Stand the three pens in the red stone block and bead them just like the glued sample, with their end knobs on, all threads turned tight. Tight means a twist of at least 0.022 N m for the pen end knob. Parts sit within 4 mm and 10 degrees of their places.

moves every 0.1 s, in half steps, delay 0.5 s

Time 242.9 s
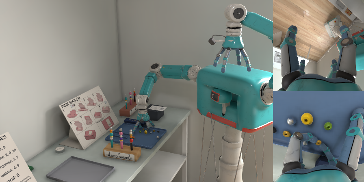C518 R500719718500600500436500577012t500487610i593500611m500512610r412500615e529634777 L594576558499600500424499565126t500573623i573500623m500427623r427500623e657558568

R474398561500554500500
R471404570500562500500
R469416574500566500500i499500500r495500496
R469428574500566500500
R470442572501566498500
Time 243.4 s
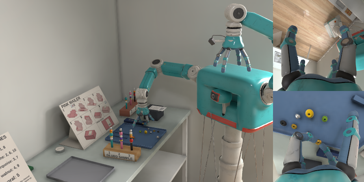C518 R499706720500600500442500581012t500487611i587500616m500513611r414500617e531625779 L594576558499600500424499565126t500573623i573500623m500427623r427500623e657558568

R471454568503566499500
R472468567502566501500
R472478565502566501500
R472486567502566501500
R474492567500566500500
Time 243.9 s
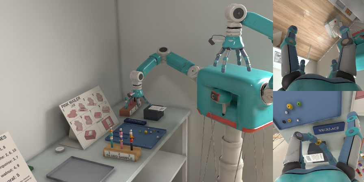C518 R492682738500600499495501600012t500487611i586500616m500512611r414500617e542606786 L594576558499600500424499565126t500573623i573500623m500427623r427500623e657558568

R472494571500566500500
R469494574502566501500
R467496580502566501500
R467496582502564501500
R466496579502560501500
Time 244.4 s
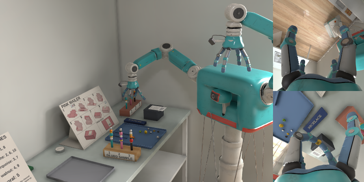C518 R484674756500600500554500584012t500487611i585500616m500512611r413500616e547601787 L594576558499600500424499565126t500573623i573500623m500427623r427500623e657558568

R469498574502554501500
R477498556500540500500
R486498535499524502500
R493498515501510503500
R499498504502504501500
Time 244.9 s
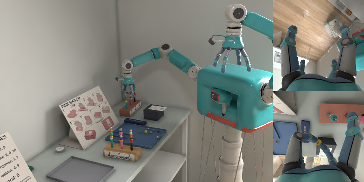C518 R476673777500600500593500536012t500487611i585500616m500512611r413500616e546603787 L594576558499600500424499565126t500573623i573500623m500427623r427500623e657558568

hold
hold
hold
hold
hold
